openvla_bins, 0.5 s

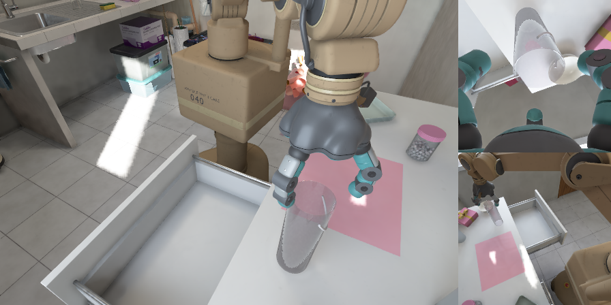R 121 33 367, 2 83 56, 17 55 -82, 95, tips 0 -58 120, 50 29 120, -50 29 120. Camera 1280, 0 -75 -67

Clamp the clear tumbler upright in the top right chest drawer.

130 157 144 128 128 128 152 128 133 128 124 126 128 131 127 128
